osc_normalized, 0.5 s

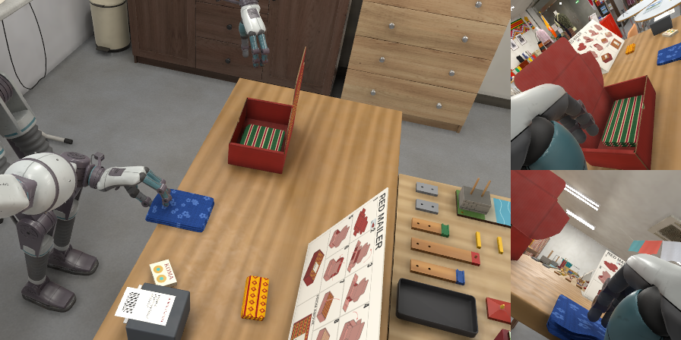R 549 -136 21, 71 3 -70, 70 2 71, 36, tips 22 27 154, 30 82 155, 6 84 155. L 657 443 200, 11 -14 -98, -61 78 -18, 84, tips 22 -5 153, 30 -110 155, 6 -110 154. Base. Camera 986 -1057 1050, -14 74 -66, 97 25 8

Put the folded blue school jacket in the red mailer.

[0.000, 0.000, 0.014, 0.000, 0.000, 0.000, 0.75, 0.001, 0.055, 0.001, 0.000, -0.065, 0.001, 0.000, -0.048, 0.000, 0.000, 0.000, 0.000, 0.000, 0.000, 0.000, -0.42, 0.000, 0.000, 0.000, 0.000, 0.000, 0.000, 0.000, 0.000, 0.000, 0.000, 0.000, 0.000]
